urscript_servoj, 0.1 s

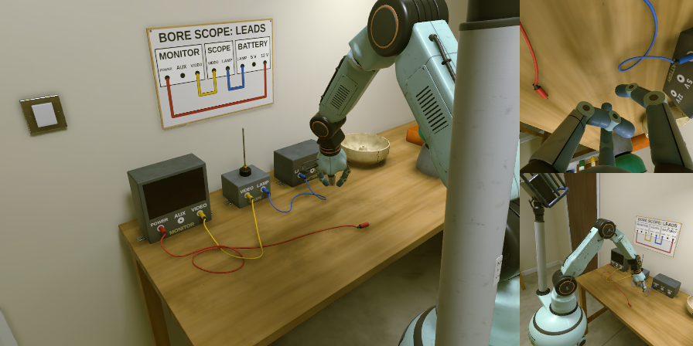R joints 13 29 105 -30 28 60, 493 -187 85, 14 -31 -94, 66 -68 33, 31, tips 0 28 102, 21 12 146, -16 10 146. Torso joints 271. Base. Camera -180 545 629, 74 -50 -45, -57 -82 -3
servoj([0.2265, 0.5067, 1.8411, -0.5287, 0.4970, 1.0503])
rq_move(199)
set_thumb([0.000, 0.028, 0.102])
set_index([0.021, 0.012, 0.146])
set_middle([-0.016, 0.010, 0.146])
set_torso([0.271])
set_base([0.000, 0.000, 0.0000])

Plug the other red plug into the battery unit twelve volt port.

servoj([0.2203, 0.4846, 1.8901, -0.5559, 0.5125, 1.2450])
set_base([0.000, 0.000, 0.0001])
